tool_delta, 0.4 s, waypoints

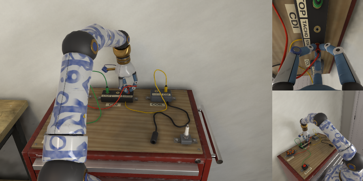R -40 570 926, 10 99 8, 54 -12 84, 8, tips 0 -12 146, 10 7 146, -9 6 146. Base. Camera 620, 0 53 85, 100 0 0

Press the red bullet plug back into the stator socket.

R500501498500500500504t500498501i501501500m498501501 B500500500
